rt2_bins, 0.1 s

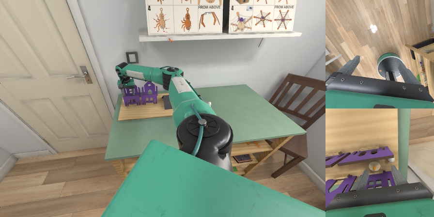R 659 -655 86, 5 -7 -100, 82 57 0, 65. L 598 343 321, 0 0 -100, 0 -100 0, 110. Base. Head -64 41. Camera 92 -77 621, 32 -68 -66, -90 -44 0

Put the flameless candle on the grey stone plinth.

0 124 125 124 125 127 126 135 128 128 128 128 128 128 0 128 128 128 128 128
